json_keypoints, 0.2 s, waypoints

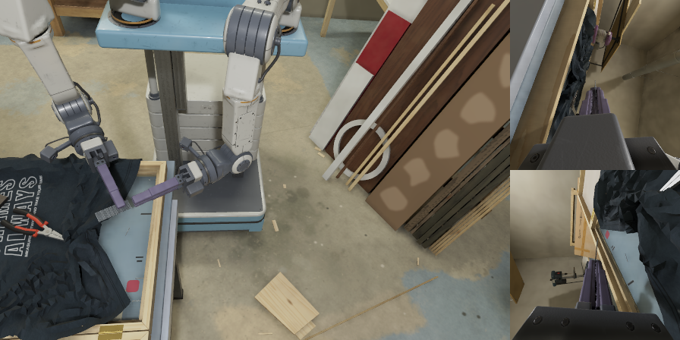R 765 -176 91, 81 47 -34, -29 -17 -94, 0. L 754 -140 87, 50 -87 0, 30 17 94, 9. Camera 1173 7 702, -63 13 -77, 9 99 10
{"right": {"points": [666.9, -232.5, 132.0, 767.5, -174.3, 100.4, 761.6, -177.8, 81.5]}, "left": {"points": [694.0, -36.1, 87.3, 758.4, -137.5, 100.2, 749.9, -142.3, 73.5]}}

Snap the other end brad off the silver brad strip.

{"right": {"points": [667.0, -232.6, 131.8, 767.5, -174.4, 100.2, 761.7, -177.9, 81.4]}, "left": {"points": [695.3, -39.5, 88.4, 759.7, -140.9, 100.8, 751.3, -145.7, 74.6]}}
